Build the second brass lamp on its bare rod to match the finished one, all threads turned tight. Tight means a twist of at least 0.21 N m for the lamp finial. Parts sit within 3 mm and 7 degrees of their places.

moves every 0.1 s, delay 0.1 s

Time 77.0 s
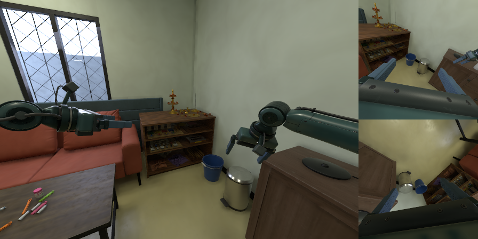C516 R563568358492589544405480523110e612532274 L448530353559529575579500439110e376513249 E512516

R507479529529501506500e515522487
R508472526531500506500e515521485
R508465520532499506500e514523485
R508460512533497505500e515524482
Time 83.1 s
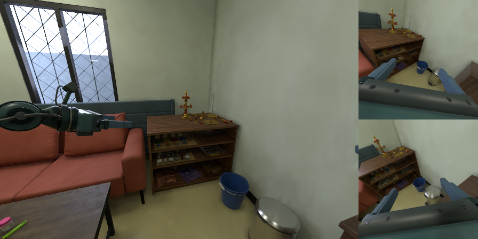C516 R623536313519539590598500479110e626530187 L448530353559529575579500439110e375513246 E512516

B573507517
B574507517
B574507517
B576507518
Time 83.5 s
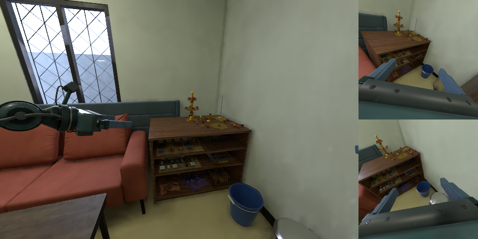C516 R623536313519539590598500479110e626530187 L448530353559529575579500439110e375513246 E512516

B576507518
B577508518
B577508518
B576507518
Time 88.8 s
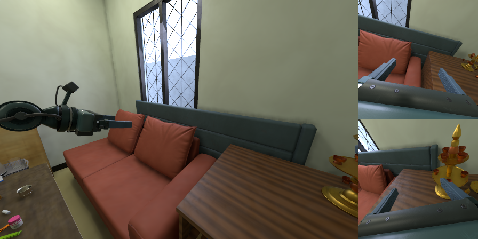C516 R623536313519539590598500479110e627530192 L448530353559529575579500438110e376513248 E512516

B503485528
B506477542
B509471552
B510468557
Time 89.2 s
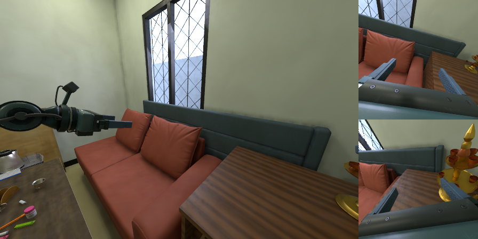C516 R623536313519539590598500479110e627530191 L448530353559529575579500438110e376513249 E512516

B509468558
B508471554
B507475547
B506480537
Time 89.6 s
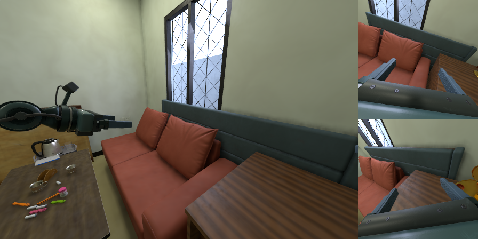C516 R623536313519539590598500479110e626530191 L448530353559529575579500438110e376513249 E512516

B504488523
hold
hold
hold
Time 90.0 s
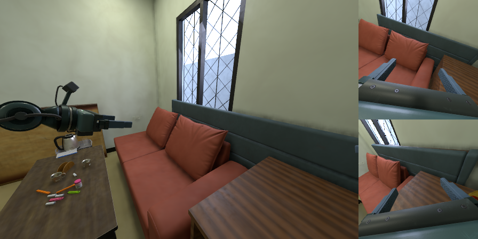C516 R623536313519539590598500479110e626530191 L448530353559529575579500439110e375513249 E512516

hold
hold
hold
E497500
E481503
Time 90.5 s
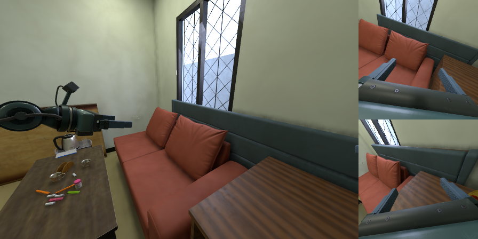C516 R623536313519539590598500479110e627530191 L448530353559529575579500439110e376513249 E512516

E455507
E422512
E391517
E366521
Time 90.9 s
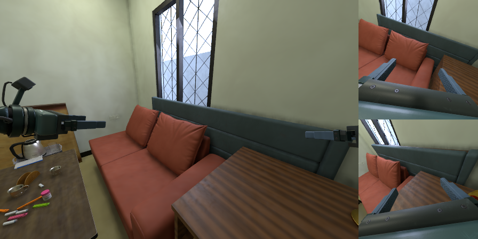C518 R603535337500539592600500500110e631529218 L423529340542529586590500456110e374512223 E500518

E350523
E345524
E349524
E363522
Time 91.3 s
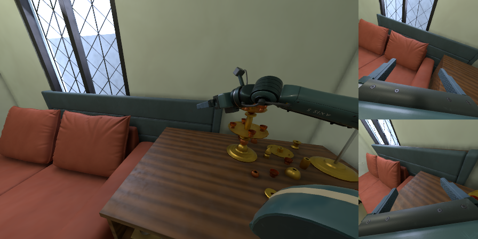C523 R518533377446539574581500559110e612527298 L372527273483529594598500518110e401510150 E464524

E386518
E418513
E452507
hold
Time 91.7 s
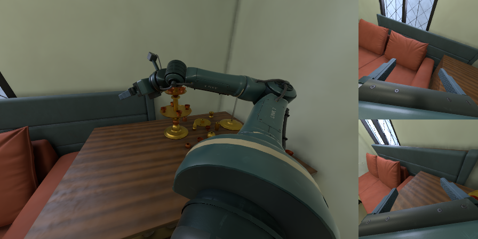C528 R448531370418539541545500589110e567525342 L366525210442529576579500561110e448508114 E437528

hold
hold
hold
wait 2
R505503502500500499460
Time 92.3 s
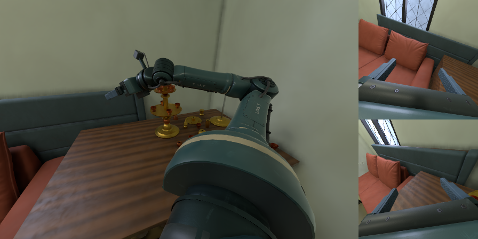C528 R442531367416539537541500591110e562525345 L367525204438529573576500564110e454508112 E434529

R512506504499500499460
R523510508499500498460
R534515513499500497460
R543519517498500497460
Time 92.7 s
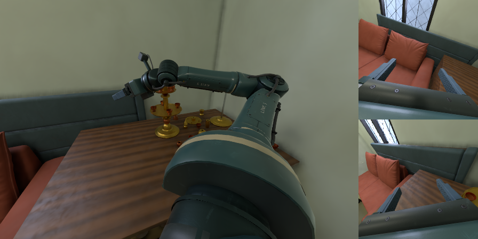C528 R447534369417541537541500591087e567522340 L367525204438529573576500564110e454508112 E434529

R547521518498499496467
R548522519498499496500
R548523518498499495500
R548523518498500495500
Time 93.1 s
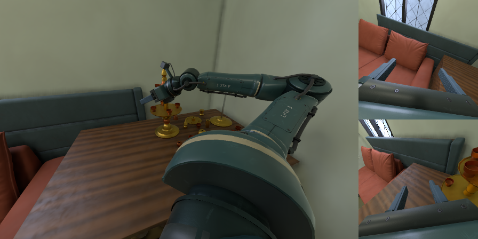C528 R466542376418546535540500592051e580522326 L367525204438529573577500564110e454508112 E434529

R548523518498500495500
R549523518498499495500
R548522518498499495500
R548522518498499495500
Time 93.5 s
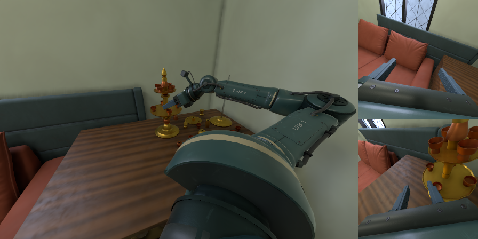C528 R484551383421551534540501592045e587532318 L367525204438529573577500564110e454508112 E434529

R548523518498499495500e507518489
R549523519499500495500e504517493
R547523521499500495500
R539524527498500495500
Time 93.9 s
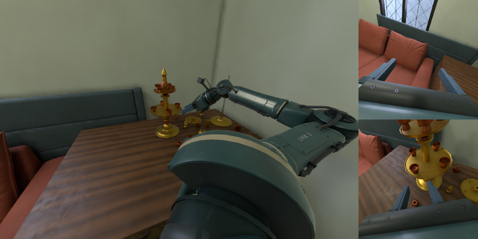C528 R507562392425558531538500592045e590540313 L367525204438529573577500564110e454508111 E434529

R529526535497500494500
R510525542498499494500
R493523546498499495500
R484522543499500496500
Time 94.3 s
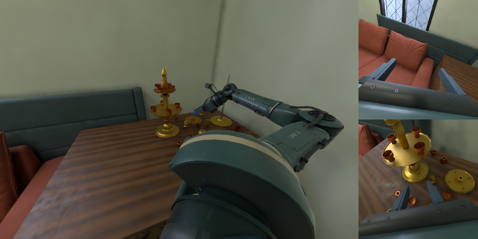C528 R520572406429564529537500593045e586542321 L367525204438529573576500564110e454508112 E434529

R482521536499501496500
R485520524
R489520515
R493516508
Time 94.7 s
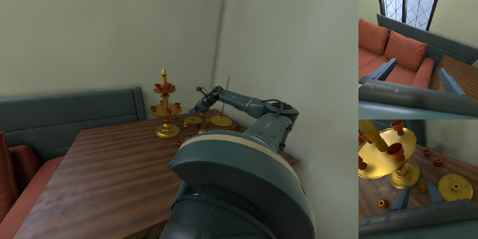C528 R513581421432568527537501593045e576542336 L367525204438529573576500564110e454508111 E434529

R495511503
hold
R499502500
hold
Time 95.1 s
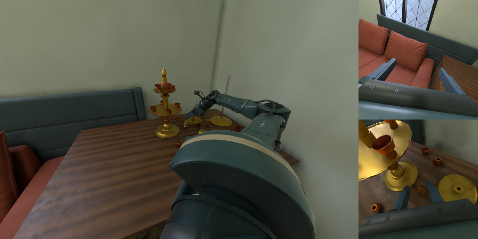C528 R511586423432568527538500593045e574543338 L367525204438529573576500564110e454508112 E434529

R500500500
R499500500
R496503502
R492507504
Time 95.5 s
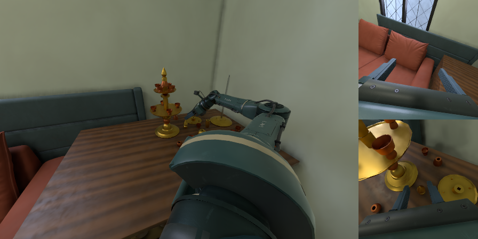C528 R511586423432568527538500593045e574543338 L367525204438529573576500564110e454508112 E434529

R492514504
R495521503
R498524502
R500525501e497509502
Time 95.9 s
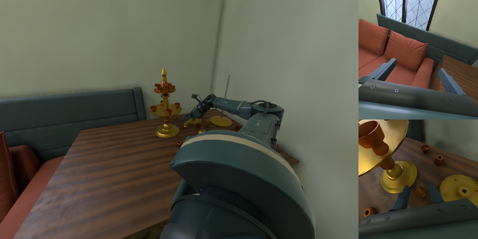C528 R508593425432568527538500593045e572544340 L367525204438529573576500564110e454508112 E434529

R500524500
R500521499
R500516500
R500511500
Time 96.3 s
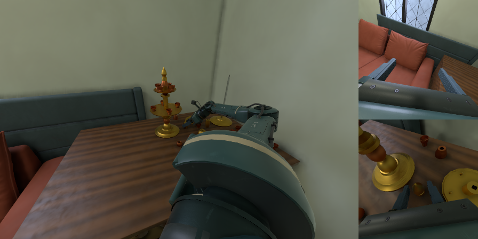C528 R508601425432568527538500593045e570547341 L367525204438529573576500564110e454508112 E434529

R500506500
hold
hold
R500499500500500500460
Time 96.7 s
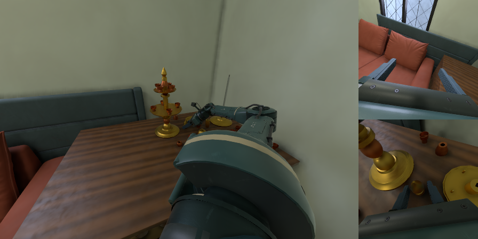C528 R508605425432568527538500593045e570548341 L367525204438529573576500564110e454508112 E434529

R500500500500500499460
R500500500500500499460
R500500500500500500466
hold
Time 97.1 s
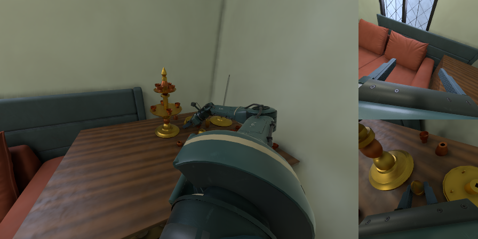C528 R508605425433569527538500593028e570547341 L367525204438529573576500564110e454508112 E434529

hold
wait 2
R500494500
R501486499
R502474496
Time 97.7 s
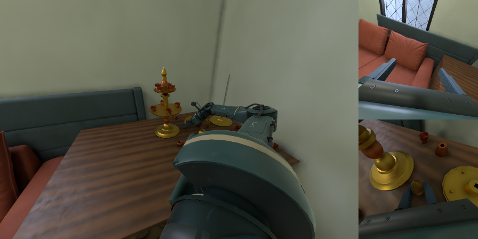C528 R508604425432568527538500593028e570547341 L367525204438529573576500564110e454508111 E434529

R504464491
R509459482
R514458474e524491474
R516458469e525493469
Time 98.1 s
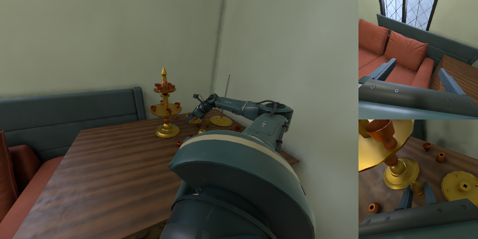C528 R511588419433569528538500593028e575543336 L367525204438529573576500564110e454508111 E434529

R516459467
R514459465
R509460464
R497462462
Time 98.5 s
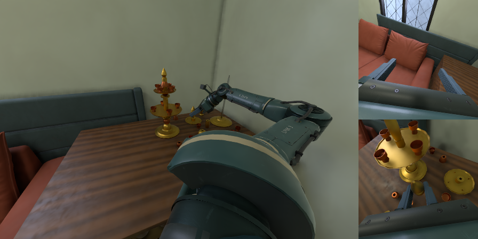C528 R517572405433569528538499592028e585539323 L367526204438529573576500564110e454508112 E434529

R485466462500498501500
R470475465
R459484469499498501500
R452491475499498500500e494489509
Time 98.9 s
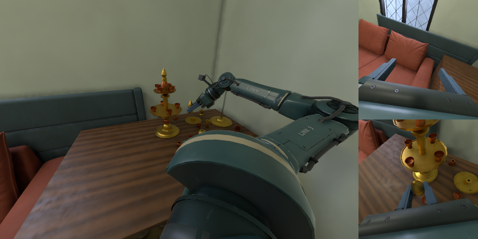C528 R509559390432568527537499593028e589533314 L367526204438529573576500564110e454508112 E434529

R449496479500498500500
R448499481500498501500
R448499481500498501500
R448499481500498501500
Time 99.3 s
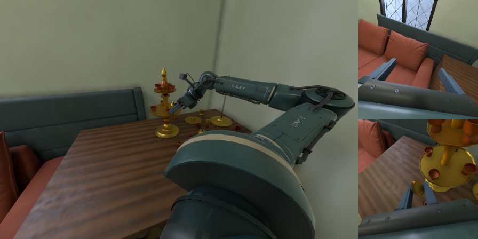C528 R487558381432569525534500594028e585527320 L367525204438529573576500564110e454508112 E434529

R448499481500498500500
R447500482500498500500e473496533
R447501483500498501500
R448503485500498501500
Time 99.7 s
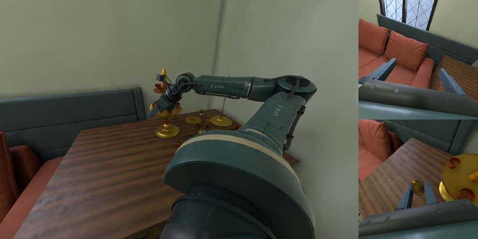C528 R465558373431569523531500595028e575523332 L367525204438529573576500565110e454508112 E434529

R447506487
R446511491501499500500
R448514496501498501500
R449519500500498501500
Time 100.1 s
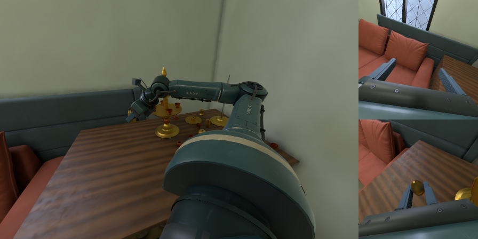C528 R443561368430569521529500596028e558530349 L367525204438529573576500565110e454508112 E434529

R450522504e446550522
R453526507500499500500e450543513
R454528511e453536507
R458531515501499500500
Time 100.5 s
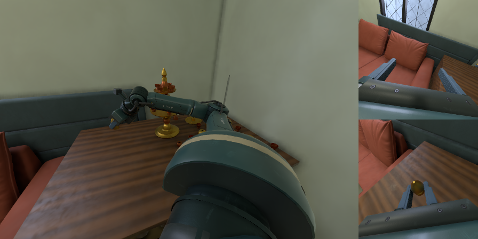C528 R422572370430568519527501596028e536551358 L367525204438529573576500564110e454508112 E434529

R460532517
R461533518501499500500
R462532518
R465530517501499500500
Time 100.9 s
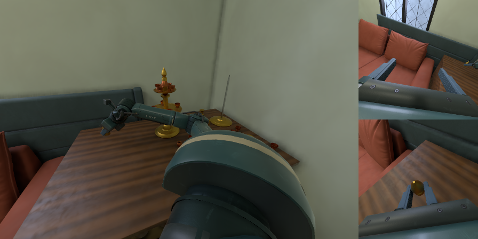C528 R404585377430569519526501597028e518563358 L367525204438529573576500564110e454508112 E434529

R470527515
R478524511501499501500
R487521507
R495516504
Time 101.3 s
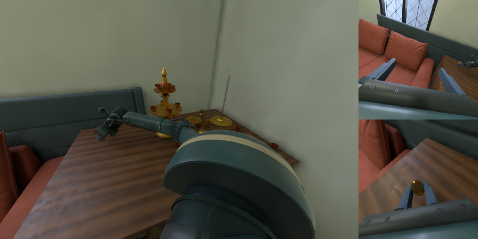C528 R392597382429568518525501597028e505569355 L367525204438529573576500564110e454508112 E434529

R499511502
R501507501
R501507501
R501507501
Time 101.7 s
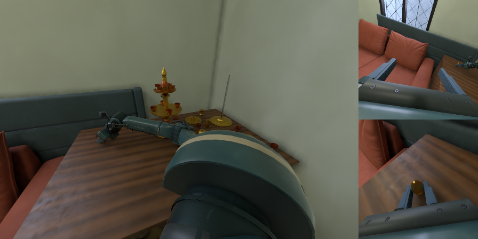C528 R392602383429568518525500597028e503571354 L367525204438529573576500564110e454508112 E434529

R500508500
R500507500
R500506500
hold
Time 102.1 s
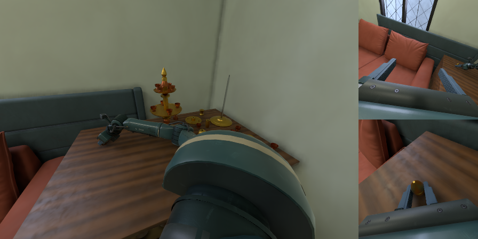C528 R391605383429568518525500597028e503572353 L367525204438529573576500564110e454508112 E434529

hold
R501505500500500499515
R500504500500500500500
R500498500
R500488500
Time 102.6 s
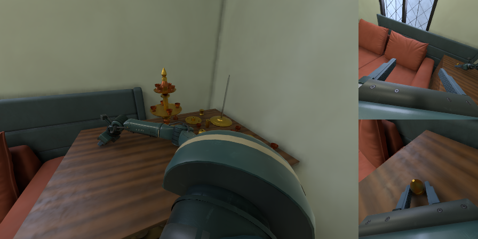C528 R392606383429568518525500597038e503573353 L367525204438529573576500564110e454508112 E434529

R500480500
R500475500
R501472500
R503472500
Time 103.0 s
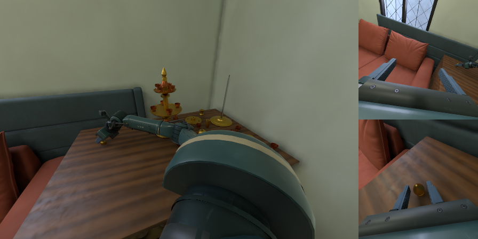C528 R391599383428567518525500597043e503570354 L367525204438529573576500564110e454508112 E434529

R508472500500501500500
R515471501500503500500
R528470502500506500500
R539470502500508500500
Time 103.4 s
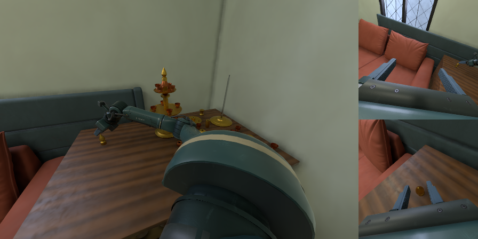C528 R395586383429567520527500596043e506566356 L367525204438529573576500564110e454508112 E434529

R544471502500508499500
R547470502500508499500
R547471501499509500500
R547471501499509500500
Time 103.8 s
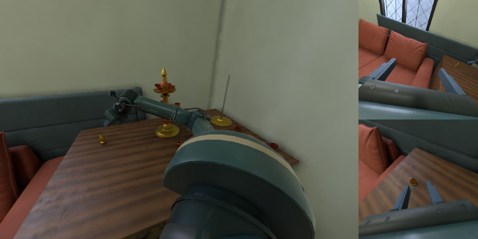C528 R413573384432567528538499592043e522558359 L367525204438529573577500564110e454508112 E434529

R546471502500509500500
R547471502500509499500
R548470501499509499500
R548470501499509500500
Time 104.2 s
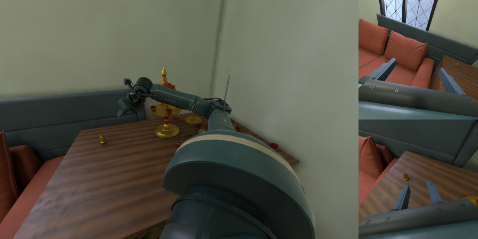C528 R433561384436567537550499586043e540547358 L367525204438529573577500564110e454508111 E434529

R547471502499509500500
R547470502500509500500
R547470501500508500500
R548470502500509500500e532482475
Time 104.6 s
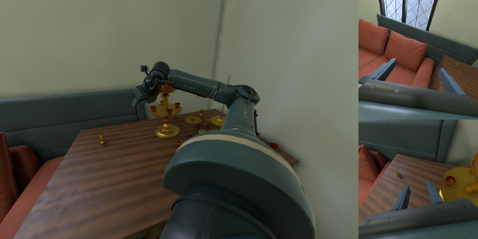C528 R453548385442568545561500579043e557532350 L367525204438529573576500564110e454508112 E434529

R548472503499509499500e529487475
R549476506499509499500e527489474
R551479510500510500500
R552485514500511500500
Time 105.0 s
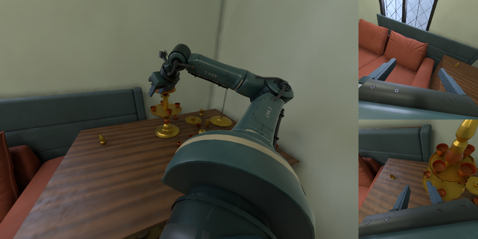C528 R474536386449568552571500570043e570525338 L367525204438529573576500564110e454508112 E434529

R552494519500512499500
R552501524500512499500
R547510528500511500500
R541519532500510500500
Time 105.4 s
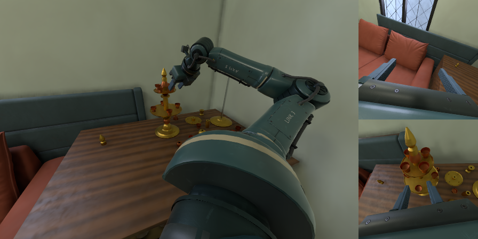C528 R496533394458568560582500557043e580524327 L367526204438529573577500564110e454508112 E434529

R531529534500509500500
R523535535500508500500
R518539535500507499500
R516540535500506499500e495509511
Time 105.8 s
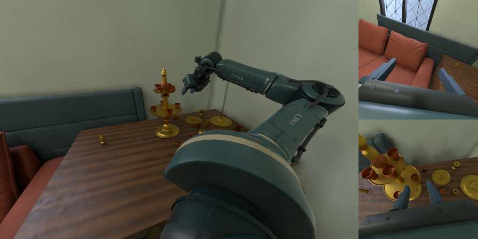C528 R509542407465568565588500547043e583526323 L367525204438529573577500564110e454508112 E434529

R515541535500505500500
R514541534500505500500
R514541534500506500500
R514540534501506500500
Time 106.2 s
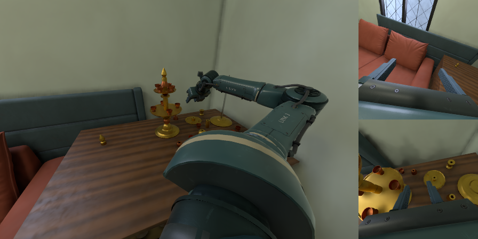C528 R517561424472568567592500539043e580529328 L367525204438529573577500564110e454508112 E434529

R514540535501506500500
R514540534500506499500
R511538530500505499500
R508535525500504500500
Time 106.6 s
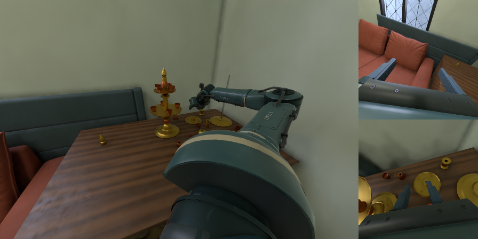C528 R523579438478568570595500530043e574532336 L367525204438529573576500564110e454508112 E434529

R505530519
R501525514
R499517508
R499511504
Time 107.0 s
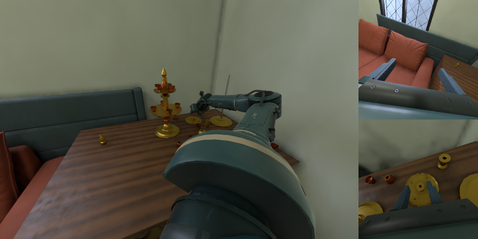C528 R526592447480568570596500527043e568535342 L367525204438529573576500564110e454508111 E434529

hold
hold
hold
hold
R499503503
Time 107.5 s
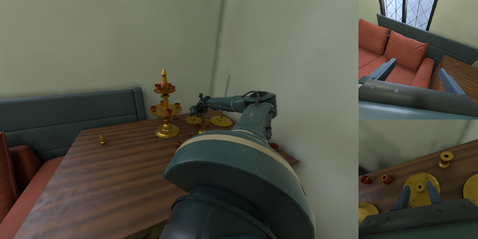C528 R526595448480568570596500527043e567536344 L367525204438529573576500564110e454508112 E434529

R499506505
R498512507
R498516508
R499518505
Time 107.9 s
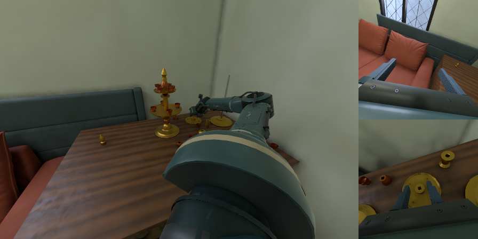C528 R525597450480568570596500527043e565537345 L367525204438529573576500564110e454508112 E434529

R500516502
R501511500
R500508500
hold
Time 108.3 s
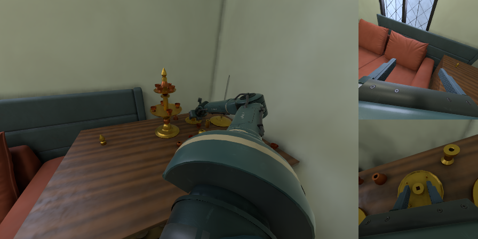C528 R525604451480568570596500527043e562539347 L367525204438529573576500564110e454508112 E434529

hold
hold
R500500500500500500460
R500500500500500500460
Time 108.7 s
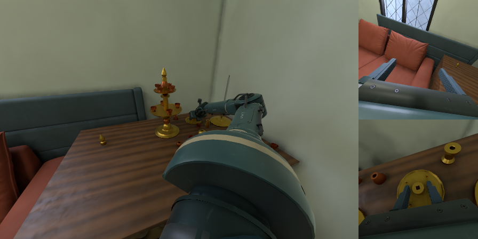C528 R525605451480568570596500527043e561539348 L367525204438529573576500564110e454508112 E434529

R500500500500500500460
hold
hold
hold
